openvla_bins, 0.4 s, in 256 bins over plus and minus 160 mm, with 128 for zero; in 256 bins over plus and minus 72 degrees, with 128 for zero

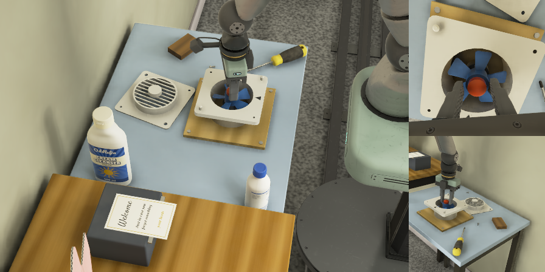R 67 -115 1539, 0 64 77, -12 -76 64, 37. Camera 1932, 0 -64 -77

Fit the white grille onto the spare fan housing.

126 121 120 128 128 128 87
